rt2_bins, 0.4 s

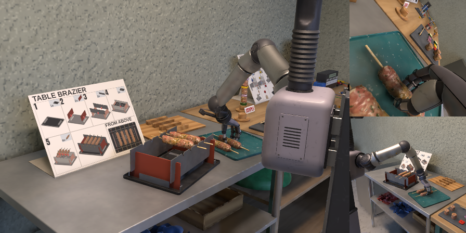R 374 -514 25, -1 0 -100, -43 -90 1, 26, tips 12 20 104, 18 59 105, 3 58 105, -10 59 102. Base. Camera -79 1080 641, 39 -87 -30, -91 -41 2

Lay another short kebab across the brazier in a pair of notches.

0 128 128 127 128 128 128 188 128 129 128 128 127 128 128 125 128 128 123 128 128 128 128
